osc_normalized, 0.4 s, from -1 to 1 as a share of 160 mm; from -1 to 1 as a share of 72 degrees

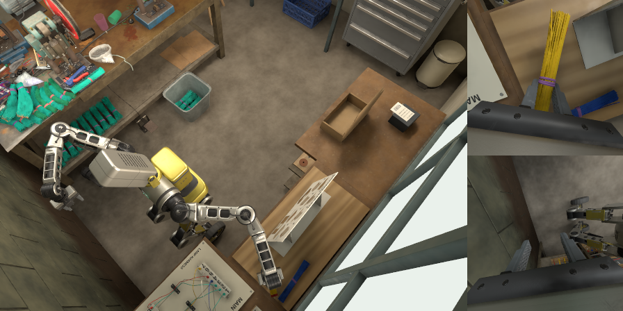R 381 -221 221, -1 0 -100, -100 1 1, 60. L -47 669 78, -13 -20 -97, -85 52 1, 27. Base. Camera 103 698 1697, -27 -32 -91, -70 72 -5

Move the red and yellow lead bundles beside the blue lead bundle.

[0.000, 0.000, 0.000, 0.000, 0.000, 0.000, -0.08, -0.120, 0.223, 0.016, 0.024, 0.052, -0.443, 0.69, 0.000, 0.000, 0.000]
